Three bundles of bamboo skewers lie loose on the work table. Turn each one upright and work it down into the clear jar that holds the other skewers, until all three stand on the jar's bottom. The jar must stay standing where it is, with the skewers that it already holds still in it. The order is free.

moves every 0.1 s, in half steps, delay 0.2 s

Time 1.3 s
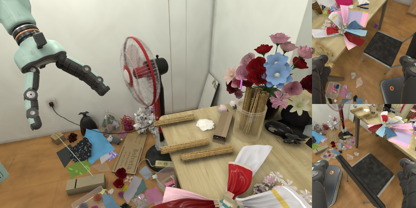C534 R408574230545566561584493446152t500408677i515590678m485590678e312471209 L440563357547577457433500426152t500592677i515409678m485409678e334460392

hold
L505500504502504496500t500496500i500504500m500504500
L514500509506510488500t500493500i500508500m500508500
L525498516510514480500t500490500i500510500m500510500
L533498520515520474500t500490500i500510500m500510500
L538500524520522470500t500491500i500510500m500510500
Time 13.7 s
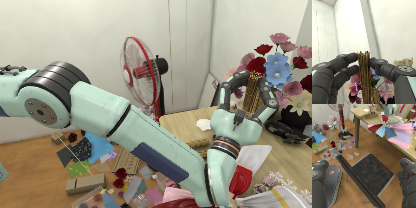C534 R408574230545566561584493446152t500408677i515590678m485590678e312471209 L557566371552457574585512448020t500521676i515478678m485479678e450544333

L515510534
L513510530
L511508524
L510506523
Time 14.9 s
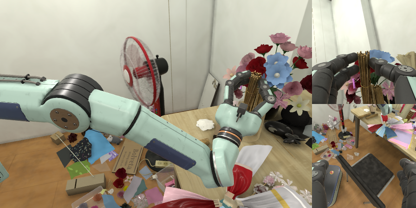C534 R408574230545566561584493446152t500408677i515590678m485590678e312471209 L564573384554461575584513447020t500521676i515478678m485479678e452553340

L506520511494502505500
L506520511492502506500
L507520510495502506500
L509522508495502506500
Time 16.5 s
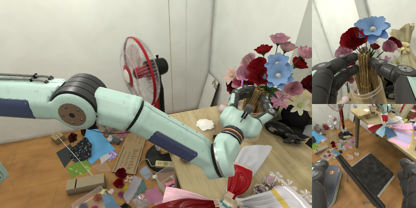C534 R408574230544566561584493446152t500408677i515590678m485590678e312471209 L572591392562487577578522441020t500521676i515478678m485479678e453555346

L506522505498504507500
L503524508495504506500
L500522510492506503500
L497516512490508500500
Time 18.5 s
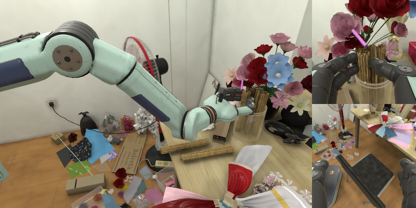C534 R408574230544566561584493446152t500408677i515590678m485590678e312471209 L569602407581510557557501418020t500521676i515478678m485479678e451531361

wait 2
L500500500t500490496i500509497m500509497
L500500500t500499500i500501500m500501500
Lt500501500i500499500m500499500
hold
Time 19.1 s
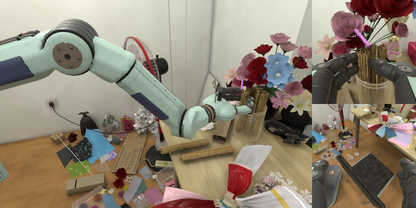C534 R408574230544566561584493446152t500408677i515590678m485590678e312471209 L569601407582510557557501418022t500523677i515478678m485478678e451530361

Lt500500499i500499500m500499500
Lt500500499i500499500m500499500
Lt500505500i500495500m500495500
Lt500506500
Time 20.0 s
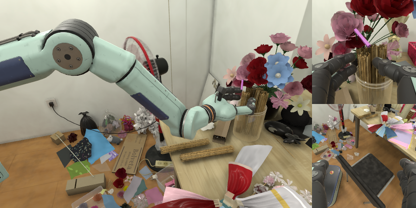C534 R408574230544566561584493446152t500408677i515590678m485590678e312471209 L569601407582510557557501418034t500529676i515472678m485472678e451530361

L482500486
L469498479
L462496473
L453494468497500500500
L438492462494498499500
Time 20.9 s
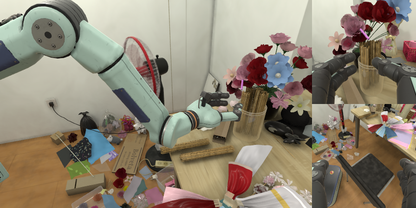C534 R408574230544566561584493446152t500408677i515590678m485590678e312471209 L550600396580516558559491420034t500529676i515472678m485472678e445513357

L433500488440470490500
L439502489439468489500
L444504492440468488500
L448508494442470486500
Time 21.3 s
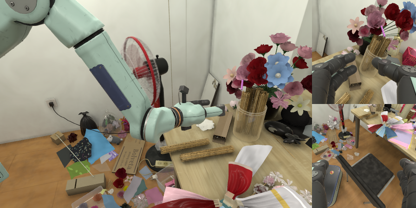C534 R408574230544566561584493446152t500408677i515590678m485590678e312471209 L535600393571535561570456444034t500529676i515472678m485472678e438499362

L452512493441470485500
L456514495441470485500
L460518497442470486500
L463520498443468488500
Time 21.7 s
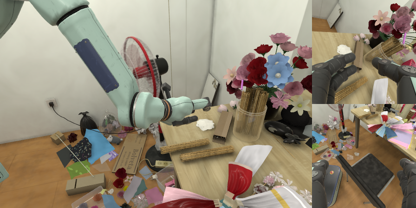C534 R408574230544566561584493446152t500408677i515590678m485590678e312471209 L524602391563554556572432485034t500529676i515472678m485472678e431491368

L463522498444466490500
L466524498443466491500
L469528499444466492500
L470530500445464497500
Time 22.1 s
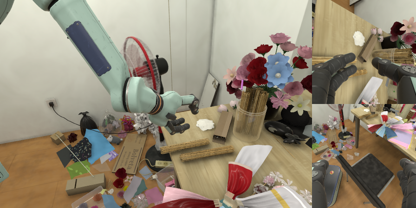C534 R408574230544566561584493446152t500408677i515590678m485590678e312471209 L515607390556570545563429531034t500529676i515472678m485472678e426486376

L470532500446462498500
L474530499448460501500
L474532499452458506500e493508538
L477532500456458508500e495516546
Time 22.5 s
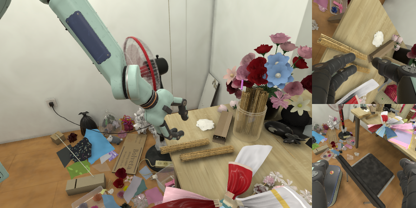C534 R408574230544566561584493446152t500408677i515590678m485590678e312471209 L509614390548583529546448572034t500529676i515472678m485472678e423485382

L476534501460458510500e497522550
L477532500464458512500e498526554
L476532498468458514500e501530552
L477532500472456516500e504530542
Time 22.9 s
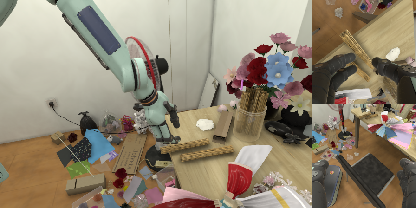C534 R408574230544566561584493446152t500408677i515590678m485590678e312471209 L504621389536592515521476595034t500529676i515472678m485472678e423490392

L478532497476456518500
L482524496480464517500
L488518497487474512500
L493510500493486508500
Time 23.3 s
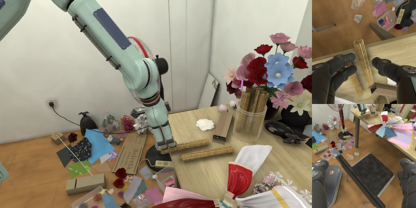C534 R408574230545566561584493446152t500408677i515590678m485590678e312471209 L499628388522597506491496600034t500529676i515472678m485472678e425496398

hold
hold
hold
L500514503t500503501i500498500m500497500
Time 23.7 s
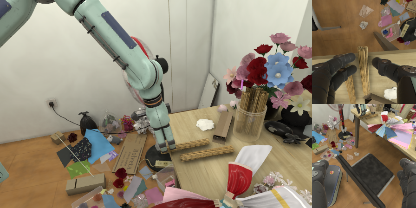C534 R408574230544566561584493446152t500408677i515590678m485590678e312471209 L497630388517599503482500598034t500529676i515472678m485472678e425497399

L498526504500498500500t500505501i500495500m500495500
L497530502t500505500
L500526500
L499524498
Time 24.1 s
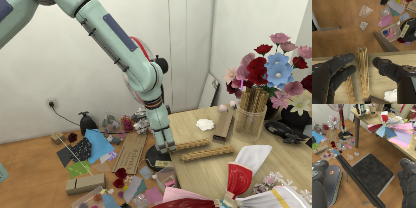C534 R408574230544566561584493446152t500408677i515590678m485590678e312471209 L497634389517599503482500598041t500532677i515469679m485469678e427500400

L500520500
hold
hold
L499500498
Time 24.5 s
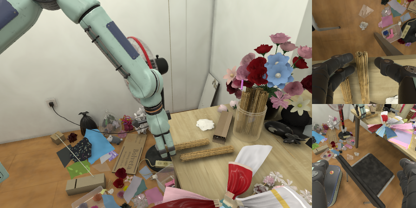C534 R408574230545566561584493446152t500408677i515590678m485590678e312471209 L497638389517599503482500598044t500534677i515467679m485468678e429502399

hold
L500500500t500498500i500503500m500503500
Lt500495500i500506500m500506500
Lt500495500
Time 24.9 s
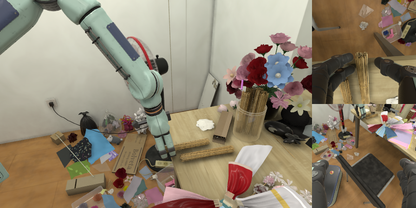C534 R408574230545566561584493446152t500408677i515590678m485590678e312471209 L497639389517599503482500598044t500534677i515467679m485468678e429502399

Lt500495500i500506500m500506500
Lt500495500i500506500m500506500
Lt500495500i500506500m500506500
Lt500495500i500506500m500506500
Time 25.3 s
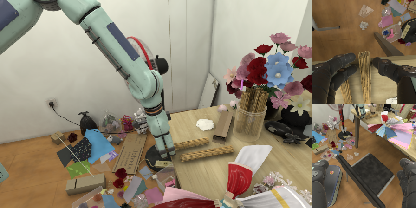C534 R408574230544566561584493446152t500408677i515590678m485590678e312471209 L497638389517599503482500598031t500528677i515474679m485475678e429502399

Lt500495500i500506500m500506500
Lt500497499i500504499m500503499
Lt500489495i500509496m500509496
L501498502t500481492i500514494m500514494
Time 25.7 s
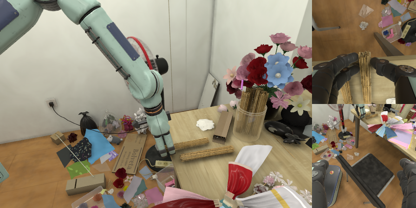C534 R408574230545566561584493446152t500408677i515590678m485590678e312471209 L497638389517599503482500598023t500525677i515479679m485479679e429502399

L501484502t500479492i500515494m500515494
L500470500t500480492i500515494m500515494
L499464498
L500466500m500516494
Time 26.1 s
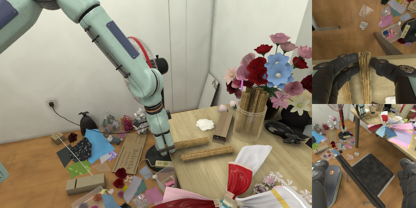C534 R408574230544566561584493446152t500408677i515590678m485590678e312471209 L497635389517599503482500598021t500523676i515480678m485480678e428500399

L500480500
hold
hold
hold
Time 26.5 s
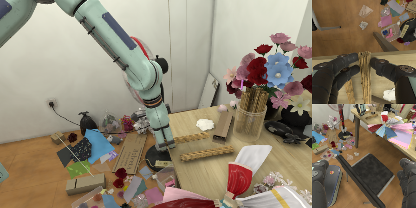C534 R408574230544566561584493446152t500408677i515590678m485590678e312471209 L497631389517599503482500598020t500523676i515480678m485480678e426498399

L500476500
L503452500502502499500
L511428494507512492500
L520418487513526488500
L531416479521540484500
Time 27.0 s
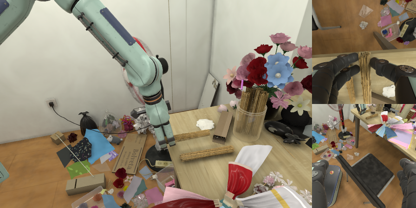C534 R408574230544566561584493446152t500408677i515590678m485590678e312471209 L497624389518598504483499599020t500523676i515480678m485480678e422492398

L538422474530548483500e477460470
L542428473537550482500e485468464
L542432473542548486500e494474459
L544436472548544491500e503482458
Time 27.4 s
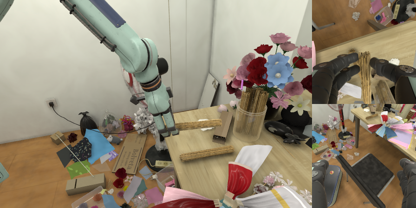C534 R408574230544566561584493446152t500408677i515590678m485590678e312471209 L505607384532594513512482598020t500523676i515480678m485480678e417483392

L544440472551542494500
L544442472553540500500
L541444474555538503500
L541450474556534508500
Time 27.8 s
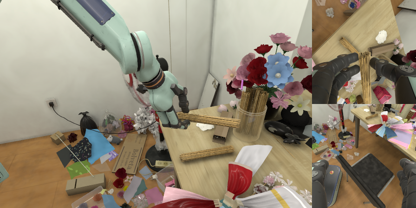C534 R408574230544566561584493446152t500408677i515590678m485590678e312471209 L514593379544584531540450577020t500523676i515480678m485480678e418481383

L542454476558530511500
L541456479560528512500
L540458480559526515500
L538462481562524518500
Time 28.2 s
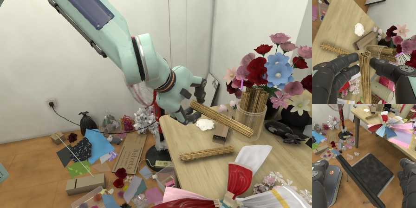C534 R408574230545566561584493446152t500408677i515590678m485590678e312471209 L523582374550570552560429538020t500523676i515480678m485480678e425485373

L540466483560520520500e543544447
L541472484560518520500e543550447
L540474487563516520500e542552446
L539478488563514520500
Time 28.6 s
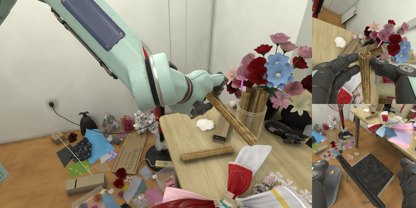C534 R408574230545566561584493446152t500408677i515590678m485590678e312471209 L532573371552550569573432496020t500523676i515480678m485480678e433493362

L538482491563512520500
L538486494563510517500
L539488495565510516500
L540490497565506513500
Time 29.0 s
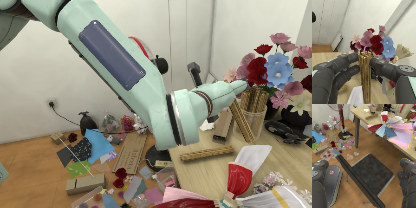C534 R408574230545566561584493446152t500408677i515590678m485590678e312471209 L540568369553523581580454461020t500523676i515480678m485480678e441505351

L540492497565504513500
L539494498561500511500
L534494499556498510500
L526496501543496507500
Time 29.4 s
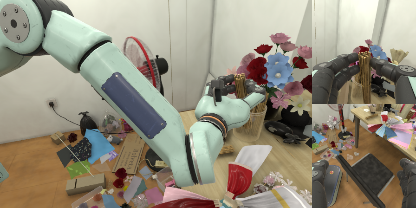C534 R408574230545566561584493446152t500408677i515590678m485590678e312471209 L549565368556490583581487444020t500523676i515480678m485480678e447521342

L516496501529498505500
L508498501514500502500
L503498500506500501500
hold
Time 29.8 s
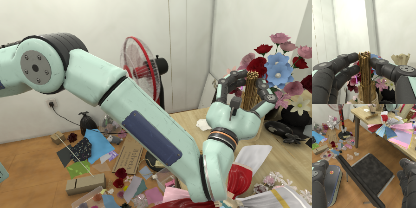C534 R408574230545566561584493446152t500408677i515590678m485590678e312471209 L554563368555471578583507445020t500523676i515480678m485480678e449531340

hold
L505506516499498496500
L511510532498496494500
L516516541497496492500
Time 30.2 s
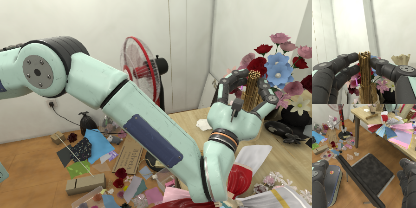C534 R408574230545566561584493446152t500408677i515590678m485590678e312471209 L554563368554470578583507445020t500523676i515480678m485480678e450533340

L516514538497496492500
L514512535498496494500
L512510529498498494500
L509510526498498494500
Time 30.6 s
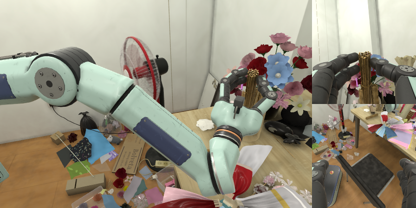C534 R408574230545566561584493446152t500408677i515590678m485590678e312471209 L558566376550469581586501448020t500523676i515480678m485480678e451541342

L508508524
L507508520499498498500
L506510515
L507512512
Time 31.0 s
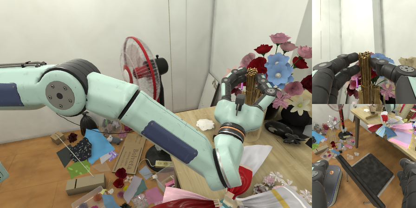C534 R408574230545566561584493446152t500408677i515590678m485590678e312471209 L560568382547468582586498450020t500523676i515480678m485480678e452547344

L507514510500504503500
L509516506499506506500
L510514503499506506500
L511518504499504508500
